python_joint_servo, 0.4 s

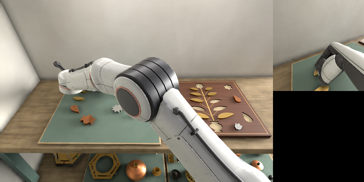R joints -59 51 68 -74 50 129, 608 660 28, 29 50 -81, 87 -50 1, 0, tips 30 63 114, 25 66 176, 9 62 106, -14 57 94, -32 55 85. Torso joints 377. Base. Camera -35 213 605, 74 19 -65, 22 -97 -4
arm.servo_j([-1.031, 0.893, 1.195, -1.300, 0.868, 2.250])
arm.gripper.move(0.000)
arm.move_thumb(0.030, 0.063, 0.114)
arm.move_index(0.025, 0.066, 0.176)
arm.move_middle(0.009, 0.062, 0.106)
arm.move_ring(-0.014, 0.057, 0.094)
arm.move_little(-0.032, 0.055, 0.085)
torso.move(0.377)
base.move(0.000, 0.000, 0.000)

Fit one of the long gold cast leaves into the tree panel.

arm.servo_j([-1.033, 0.816, 1.330, -1.343, 0.842, 2.329])
arm.move_index(0.024, 0.068, 0.177)
